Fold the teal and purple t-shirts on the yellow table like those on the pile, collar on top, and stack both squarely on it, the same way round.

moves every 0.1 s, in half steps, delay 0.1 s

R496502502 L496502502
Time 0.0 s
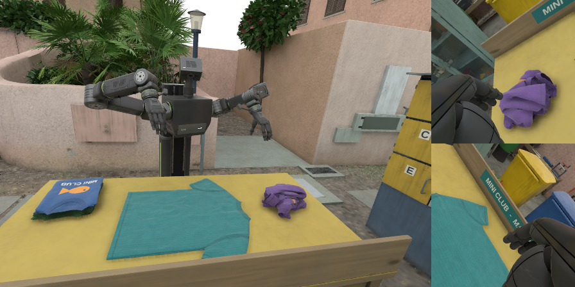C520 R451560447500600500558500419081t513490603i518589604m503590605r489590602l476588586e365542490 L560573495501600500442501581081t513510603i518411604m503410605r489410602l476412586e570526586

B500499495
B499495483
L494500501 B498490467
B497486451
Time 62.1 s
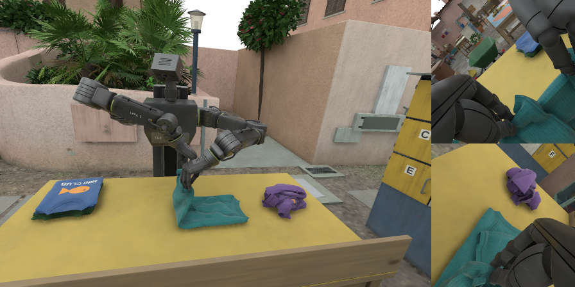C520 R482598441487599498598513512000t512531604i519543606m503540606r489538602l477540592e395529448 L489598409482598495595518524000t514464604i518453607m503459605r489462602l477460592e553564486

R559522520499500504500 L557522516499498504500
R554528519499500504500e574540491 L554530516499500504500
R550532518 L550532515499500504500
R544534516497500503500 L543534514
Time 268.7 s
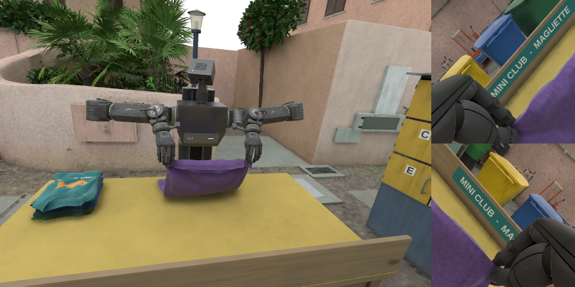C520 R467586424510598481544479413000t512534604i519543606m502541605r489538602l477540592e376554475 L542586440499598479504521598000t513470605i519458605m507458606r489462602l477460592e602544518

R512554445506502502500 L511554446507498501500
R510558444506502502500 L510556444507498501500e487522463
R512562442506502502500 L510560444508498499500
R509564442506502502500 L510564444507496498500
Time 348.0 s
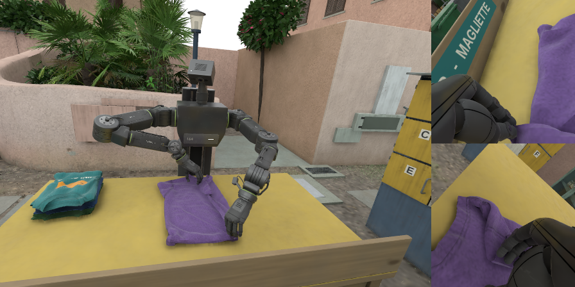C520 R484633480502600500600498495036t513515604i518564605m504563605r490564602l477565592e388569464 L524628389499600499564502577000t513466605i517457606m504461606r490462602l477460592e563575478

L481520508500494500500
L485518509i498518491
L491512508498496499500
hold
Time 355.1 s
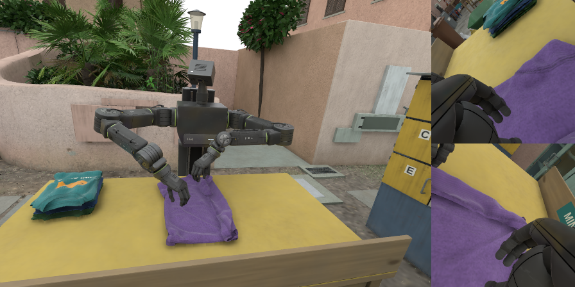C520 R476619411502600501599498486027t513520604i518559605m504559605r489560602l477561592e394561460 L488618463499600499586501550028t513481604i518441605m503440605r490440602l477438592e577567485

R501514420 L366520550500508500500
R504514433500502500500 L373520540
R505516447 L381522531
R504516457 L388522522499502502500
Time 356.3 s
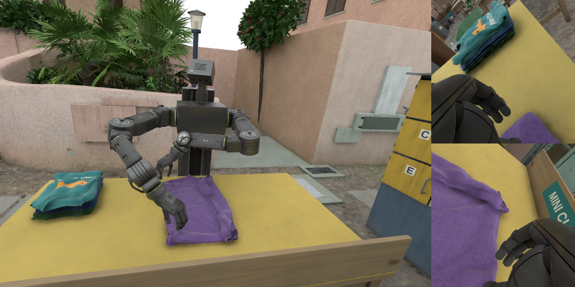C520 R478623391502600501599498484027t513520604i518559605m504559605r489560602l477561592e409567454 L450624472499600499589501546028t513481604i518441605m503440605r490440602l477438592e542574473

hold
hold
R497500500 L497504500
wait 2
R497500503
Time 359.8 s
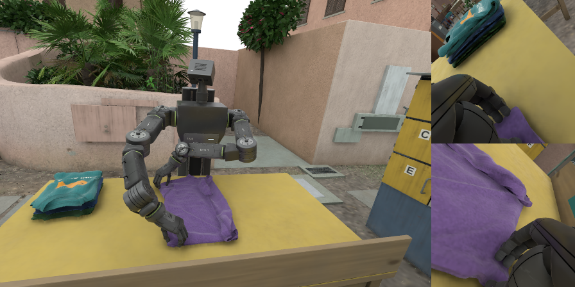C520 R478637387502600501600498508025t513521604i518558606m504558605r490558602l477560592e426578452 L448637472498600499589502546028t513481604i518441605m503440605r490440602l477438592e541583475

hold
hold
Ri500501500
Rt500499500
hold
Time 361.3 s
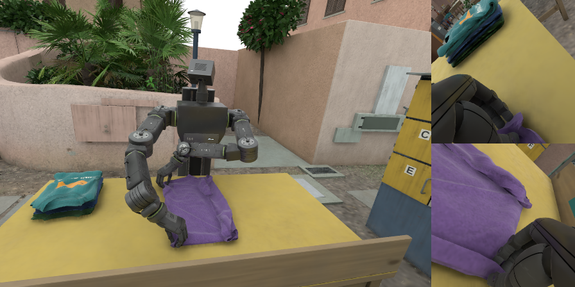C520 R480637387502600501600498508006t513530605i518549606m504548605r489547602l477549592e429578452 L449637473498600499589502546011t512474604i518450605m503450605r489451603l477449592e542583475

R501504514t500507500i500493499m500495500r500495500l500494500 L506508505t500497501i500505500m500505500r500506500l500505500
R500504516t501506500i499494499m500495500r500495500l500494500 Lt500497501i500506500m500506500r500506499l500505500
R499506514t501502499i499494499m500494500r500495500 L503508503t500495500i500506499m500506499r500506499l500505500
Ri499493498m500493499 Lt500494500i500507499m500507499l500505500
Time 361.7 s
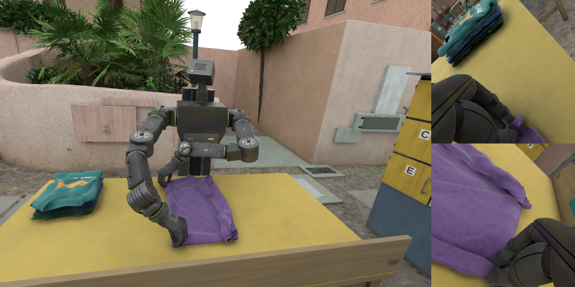C520 R480637387502600501600498508001t512531606i518544606m503544606r489541602l476541592e430578452 L450637474498600499589502545004t512471605i518454606m503454607r489458603l476456592e543583475

R496506515t502521493i499491496m500495497 Lt500495500i500507498m501503499
Rt504536485i498485493m501493495 L500508503t500498499i500506498
Rt506546476i498480489m501491493 Lt501484495i499509497m501507497l501501500
Ri497479489 Lt503473489i498514494m501511495
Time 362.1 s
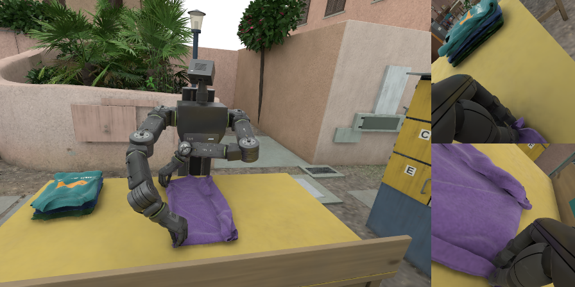C520 R481637387502600501600498508000t512532606i519544606m504543606r489538602l476540592e430578452 L451636474498600499589502545003t513471606i518456606m503455607r489460602l476460592e543583475

Lt504465483i497518492m501513494
L499508502
Li497519491
hold
hold
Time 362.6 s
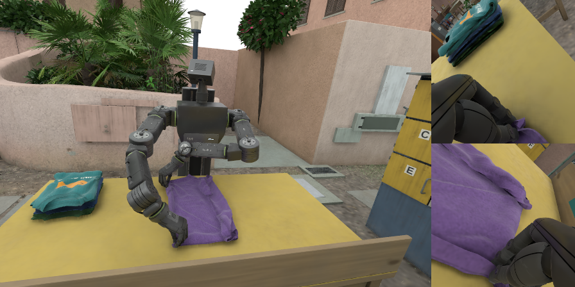C520 R481637387502600501600498508000t512533606i519544606m505544606r489538602l476540592e429578452 L451636474498600499589502545000t513469606i518456606m506456607r489460602l477460592e544583475

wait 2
R497498513497502500500 L503498503
R500490513 L506486505
R503484513497504500500 L512476505501498498500
R505476512498506499500 L516466508
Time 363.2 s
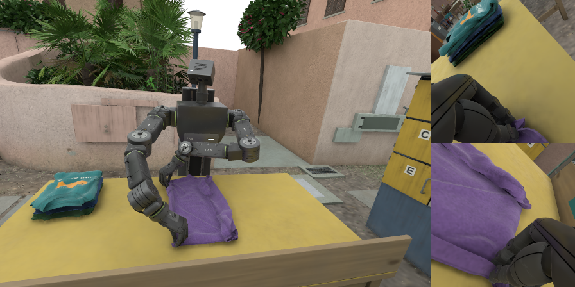C520 R481636387501600500600499508000t512533606i519544606m505545606r489538602l476540592e428578452 L452635474498600499589502546000t513468605i518456606m506456607r489460602l477460592e544583475

R508474512498508499500 L526462509
R510474513498508499500 L534460512
R514478511500508500500 L541464513
R518480512500508500500 L547468513
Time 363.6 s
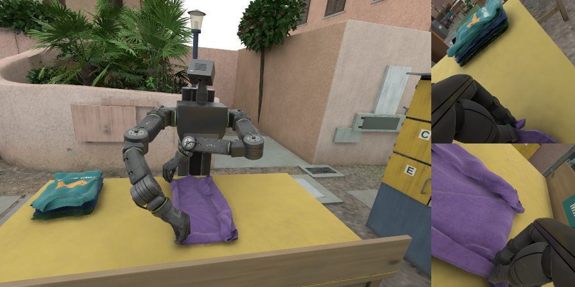C520 R483632387502600499600498504000t512533606i519544606m505545606r489538602l476540592e425576451 L456629475498600500589502546000t513468605i518456606m506456607r489460602l477460592e548579475

R524484512500508500500 L554476513
R528488513498508499500 L558482514
R530494514498508499500 L561492517
R530500514 L561502517e588490531
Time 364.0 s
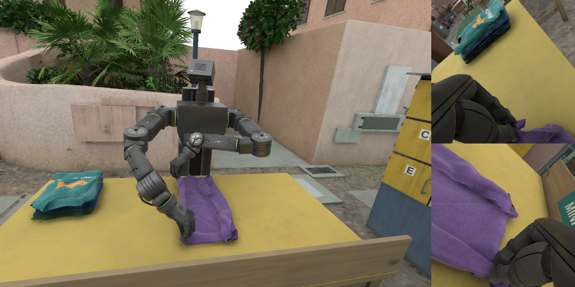C520 R488630388502600499600498499000t512534606i519544606m505545606r489538602l476540592e424574451 L466625477498600500589502546000t513468605i518456606m506456607r489460602l477460592e559576477

R528504516500506500500 L558512517
R527508514500508500500 L554518516
R524510515500508500500 L545524514
R520512514500508500500 L538530513
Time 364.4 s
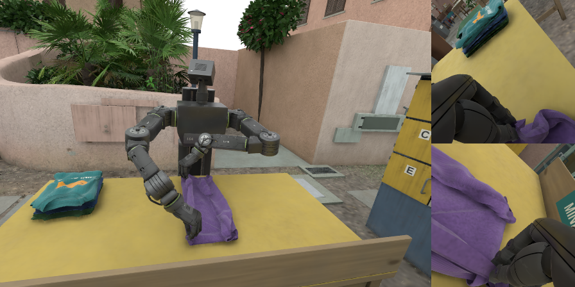C520 R493631389502600499600498495000t512534606i519544606m505545606r489538602l476540592e426574451 L475626479498600500589502546000t513468605i518456606m506456607r489460602l477460592e568576481

R517512511 L531532510
R512512510498506499500 L524532509
L515524507
hold
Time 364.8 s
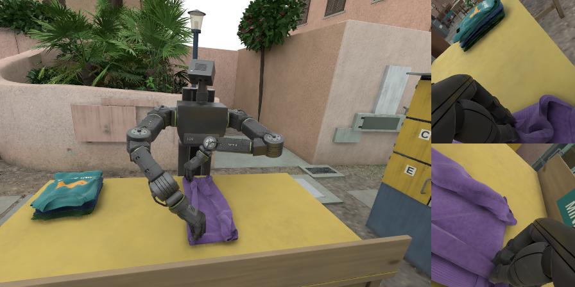C520 R496632390502600499600498492000t512534606i519544606m505545606r489538602l476540592e427575451 L480630480498600500589501546000t513468605i518456606m506456607r489460602l477460592e572578483

hold
hold
R496500507
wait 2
R495496506 L489494501
R492492506502498501500 L482486500
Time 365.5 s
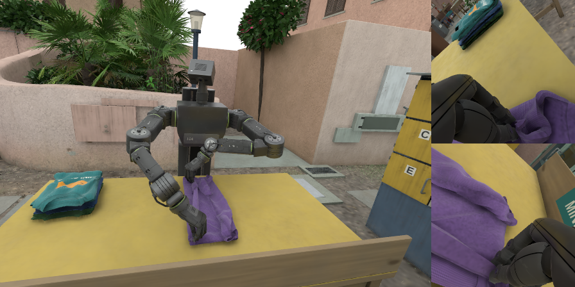C520 R496633390502600499600498492000t512534606i519544606m505545606r489538602l476540592e427575451 L481631480499600500589501546000t513468605i518456606m506456607r489460602l477460592e573579484

R489490504 L473480498497500500500
R486490504502496501500 L465478495
R482492503 L458480494
R477492502500496500500 L451482493
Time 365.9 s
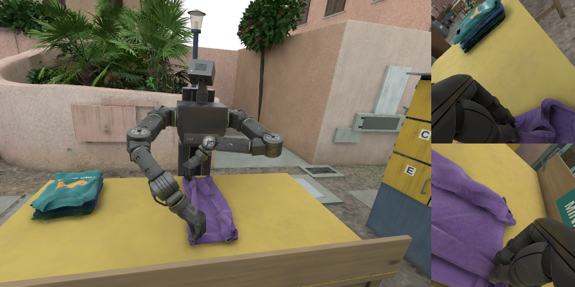C520 R495631389501600500600499493000t512534606i519544606m505545606r489538602l476540592e427575451 L477628479498600499589502546000t513468605i518456606m506456607r489460602l477460592e569577481

R475494502500496500500 L444486493e469490485
R473496504500496500500 L438492490e464492484
R473500504500496500500 L432504488e459500484
R475502505 L429516488
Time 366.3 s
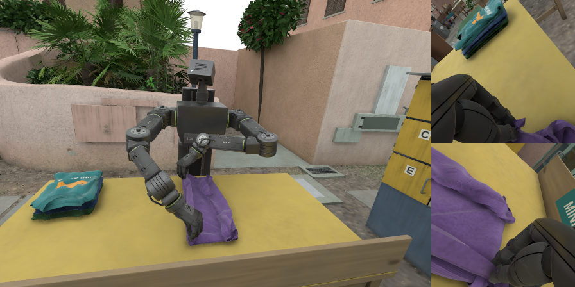C520 R492630389501600500600499495000t512534606i519544606m505545606r489538602l476540592e426575451 L469626478499600499589502546000t513468605i518456606m506456607r489460602l477460592e560576477

R479504506 L441520490
L461518497
R498500509 L497506503
R512498510 L529496511
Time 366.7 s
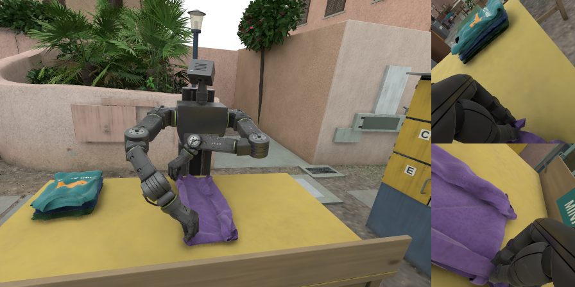C520 R489631388501600500600499496000t512534606i519544606m505545606r489538602l476540592e425575451 L461628476499600499589502546000t513468605i518456606m506456607r489460602l477460592e553578476

R521498512500502500500 L548496514
R523500513500504500500 L554502513
R521504512500506500500 L548512514
R517506511 L541518513
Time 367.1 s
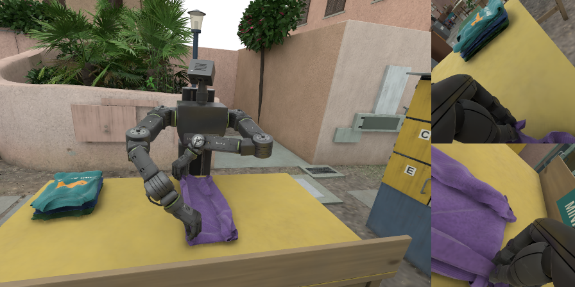C520 R492631389501600500600499495000t512534606i519544606m505545606r489538602l476540592e427575451 L467627477498600498589502546000t513468605i518456606m506456607r489460602l477460592e559578478

R514510511498504499500e551504498 L532524511
R510512510497504500500e544504500 L525526510
L515520507
hold
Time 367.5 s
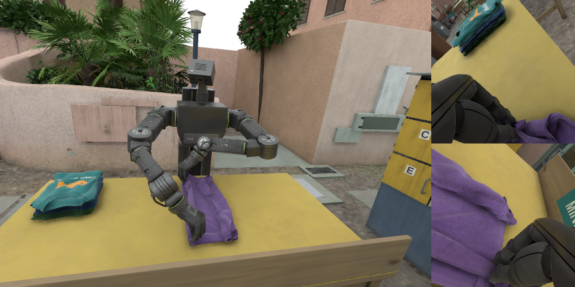C520 R495632389501600500600499493000t512534606i519544606m505545606r489538602l476540592e428574451 L473630478498600499589502546000t513468605i518456606m506456607r489460602l477460592e566579480

R496500507500502500500
L497504503
hold
hold
R498500509t505536480i497481491m499490494r500502500l500502500 L499504502t503471486i498516493m498511494r500499500l499498500
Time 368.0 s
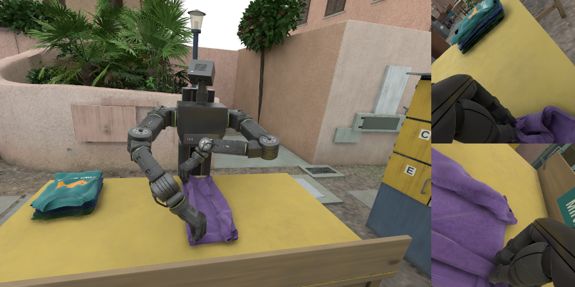C520 R496633389501600500600499492000t512534606i519544606m505545606r489538602l476540592e428574451 L474632479498600499589502546000t513468605i518456606m506456607r489460602l477460592e567580481

R500500510t502516492i498496497m499501497r500507500l498510501 L500504503t501488494i499502498m498499497r500492501l497489501
R501500511t501491498i499512499m500513499r499521501l499519501 L503504503501502498500t500509499i500486501m498486499r499480501l498480501
R502500510500500497500t501481499i499518500m501516500r500520500l500520500 L505502504t500517499i499482500m500483499r499480500l500479500
R504500511t501478499i500519499m501517500 L505502504t500520500i500481499m500484499r501485499l502486499
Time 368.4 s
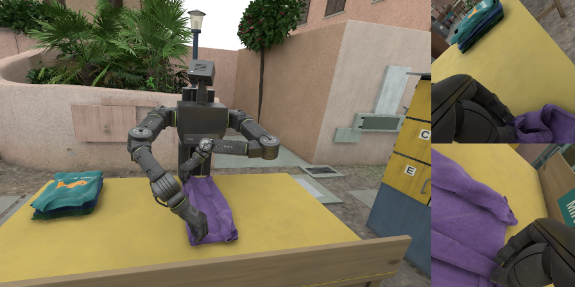C520 R496633390501600500600499492013t513529604i518554606m503555605r489555603l475556593e428574451 L475632479499600499589502546015t513473604i518446607m503445606r488444603l475443593e568580481

R504500511t500485500i500511499m500509500r501509499l501507499 L506502505t500513500i500490498r501492499l501493499
R505500512t500495500i500503499m500503500l501505499 L506502505t500504500i500497499m500496499l501496499
R504500511 L506502505
R504500511 L506502505m500501500
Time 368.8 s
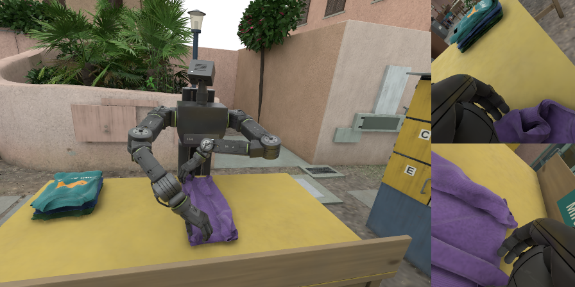C520 R498633390502600500600498492037t513514604i518564605m503564605r490563602l477564592e428575451 L476632479499600499589502546037t513486604i518436605m503436605r489436602l476435592e569580482

R504500511 L506502505
R504500511 L505502504
L505502504e527490514
Le525490513
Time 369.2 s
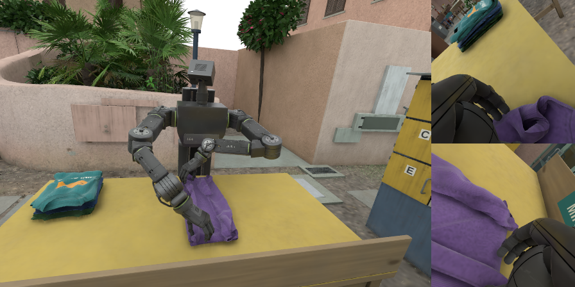C520 R499633391502600500600498492036t513515604i518564605m503563605r490564602l477565592e429575451 L478632479499600499589502546036t513485604i518437605m503437605r489436602l477435592e570580483

hold
hold
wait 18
R502498510499500502500 L505504504
R507498511 L512504507
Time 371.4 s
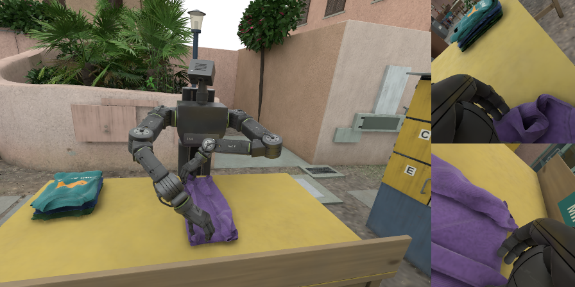C520 R499633391502600500600498492036t513515604i518564605m503563605r490564602l477565592e429574451 L478632480499600499589502546036t513485604i518437605m503437605r489436602l477435592e571579483

R515498513 L521504509
R518498512499502502500 L525504510
R518498512 L526504509500498500500
R514500511 L524502509
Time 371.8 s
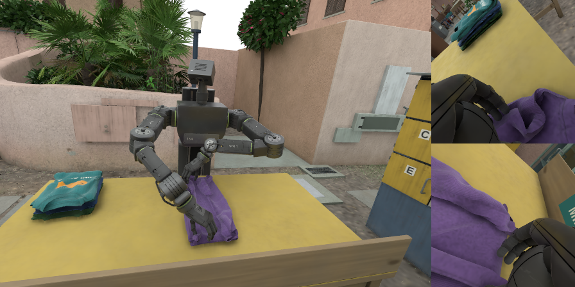C520 R502633392502600500600498492036t513515604i518564605m503563605r490564602l477565592e430574451 L481632480498600499589502546036t513485604i518437605m503437605r489436602l477435592e574579485

R510500510 L515502507
hold
hold
hold
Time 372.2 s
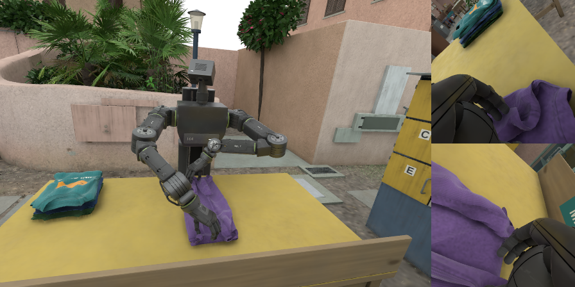C520 R504633392501600500600499491036t513515604i518564605m503563605r490564602l477565592e432574451 L485632481498600499589502546036t513485604i518437605m503437605r489436602l477435592e577579487

hold
R500498510500502500500 L502502504
R504498511 L509502505
R510498513500504500500 L516502506
R514498514 L521502507
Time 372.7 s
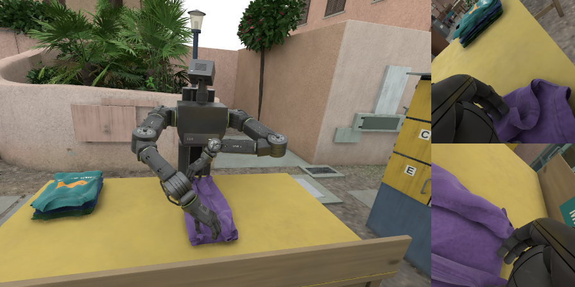C520 R505632392501600500600499490036t513515604i518564605m503563605r490564602l477565592e432574451 L486632481498600499589502546036t513485604i518437605m503437605r489436602l477435592e579579488

R517498514500504497500 L523502506501502498500
R517498514500504497500 L522500508
R517498514498504499500 L523500506
R516498516500504500500 L522500508
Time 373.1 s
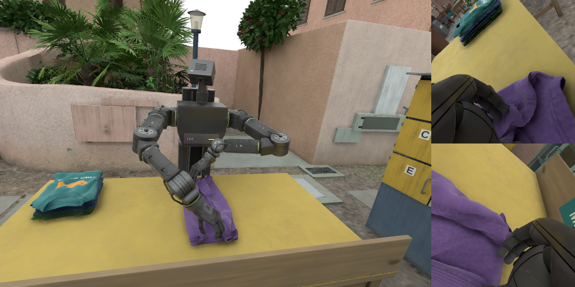C520 R508632393502600500599498489036t513515604i518564605m503563605r490564602l477565592e433574451 L489632482498600499589502546036t513485604i518437605m503437605r489436602l477435592e582578490

R514498514 L521502507
R513498513500502500500 L516502506
L509502505
hold
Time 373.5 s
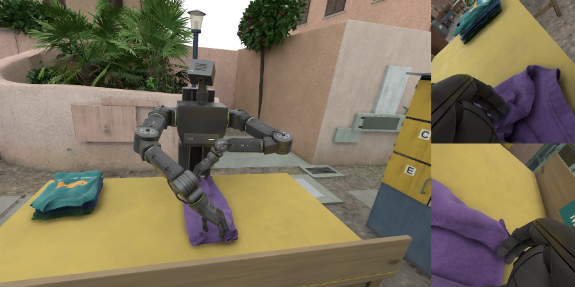C520 R511632395502600500599498487036t513515604i518564605m503563605r490564602l477565592e435573451 L493632482498600500589502546036t513485604i518437605m503437605r489436602l477435592e586576493

hold
hold
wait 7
R494484508500504500500 L508488491498498499500
R491468505497508500500 L516474477498496499500e534458525
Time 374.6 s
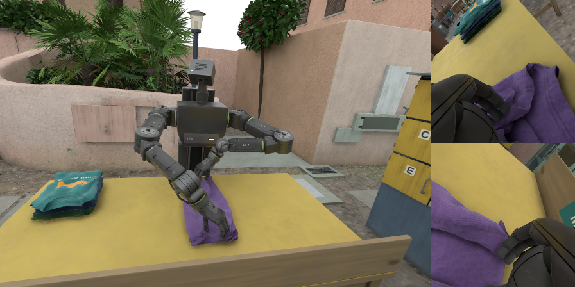C520 R511632395502600500599498487036t513515604i518564605m503563605r490564602l477565592e435573451 L494632482499600500589501546036t513485604i518437605m503437605r489436602l477435592e587576494

R483456504497516500500 L529462459498488499500
R475456502497524500500 L536458447500480500500
R463460501500532500500e486464499 L545456433500470500500
R457464498500536500500 L551458420500466500500
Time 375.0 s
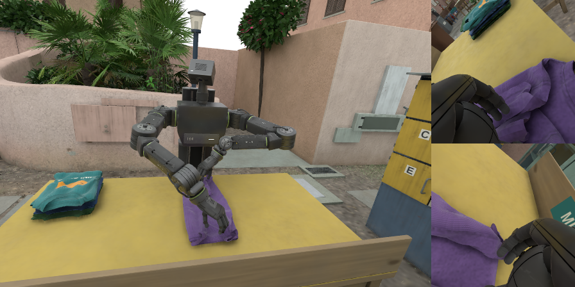C520 R509626395502600499597498478036t513515604i518564605m503563605r490564602l477565592e429567450 L499626476499600499586502552036t513485604i518437605m503437605r489436602l477435592e591569497

R453470497500540500500 L555464411500460500500
R452474499500544500500 L559470403501458498500
R453476500500546500500e491452505 L561474398500454497500e520480527
R455478501500548500500e501448506 L561478392498452499500e514484514
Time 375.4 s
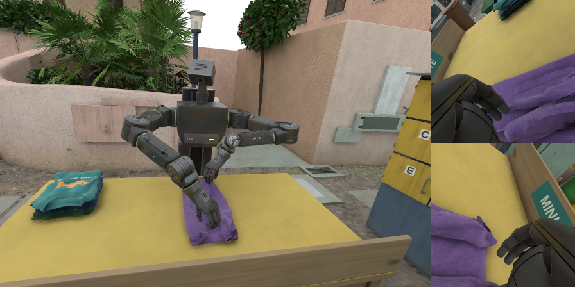C520 R503621394501600499590498457036t513515604i518564605m503563605r490564602l477565592e421559451 L508620461499600499573501569036t513485604i518437605m503437605r489436602l477435592e594564501

R458482504500548500500e511444506 L559480388498450499500
R461486504500548500500e518448507 L557486387498448499500
R464490506500546500500e520462504 L553492388498448499500
R468496507500546500500e520480501 L548498392498448499500
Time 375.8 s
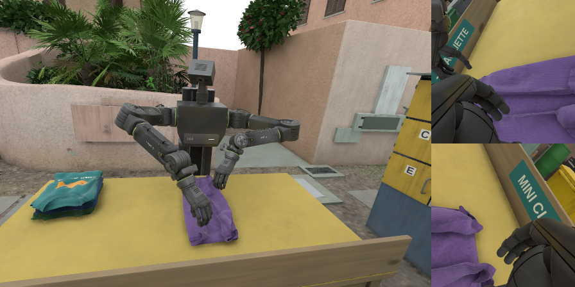C520 R497619393501600498578498438036t513515604i518564605m503563605r490564602l477565592e419550453 L517617446499600499555501584036t513485604i518437605m503437605r489436602l477435592e594562501

R472500508500544500500e517496498 L537502396498450499500
R476504507500542500500e517510496 L532506399498452499500
R481504508500538500500e516520493 L523508403498454499500
R482506509500536500500e519526490 L520510407498456499500
